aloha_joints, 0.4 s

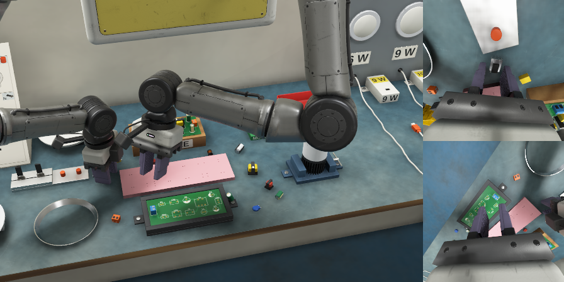R joints -27 8 -63 116 -3 -93 -80, -2 64 959, -23 20 -95, 63 78 0, 23. L joints -8 36 -61 106 10 -71 127, 148 168 833, 0 0 -100, 89 -45 0, 30. Torso joints 602. Base. Camera -817 129 1703, 75 -17 -64, -23 -97 0
[-0.134, 0.630, -1.073, 1.854, 0.177, -1.232, 2.214, 0.32, -0.476, 0.133, -1.102, 2.017, -0.058, -1.616, -1.403, 0.24, 0.602, 0.000, 0.000, 0.000]

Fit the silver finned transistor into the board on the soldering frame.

[-0.133, 0.630, -1.073, 1.854, 0.177, -1.232, 2.214, 0.00, -0.476, 0.134, -1.102, 2.017, -0.058, -1.616, -1.403, 0.24, 0.602, 0.000, 0.000, 0.000]
